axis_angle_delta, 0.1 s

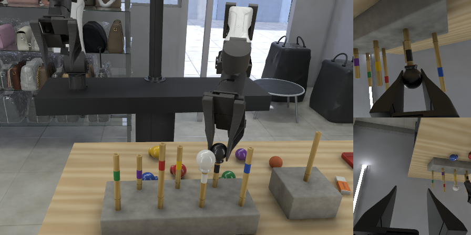R 378 -300 1030, 80 0 -60, 0 100 0, 58. L 689 49 933, 80 -39 -45, 46 89 5, 33. Camera 1199 -141 1252, -89 18 -41, 17 98 5

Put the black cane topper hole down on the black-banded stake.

right position: 0.0 0.0 0.0; rotation: -0.11 0.89 0.45 0.2
left gripper: 5.8
